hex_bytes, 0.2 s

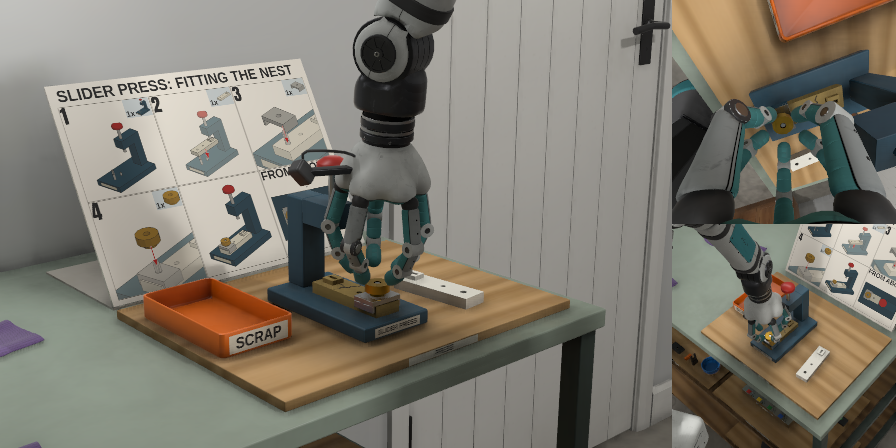R 44 385 1167, -7 99 9, 54 -4 84, 39, tips 0 -28 146, 26 -8 146, 16 22 146, -16 22 146, -26 -8 146. Base. Camera 475, 0 28 96, 100 1 0

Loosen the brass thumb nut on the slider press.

7DF82487C800800800BFB800800800800800800800800800800800800800800800800800800
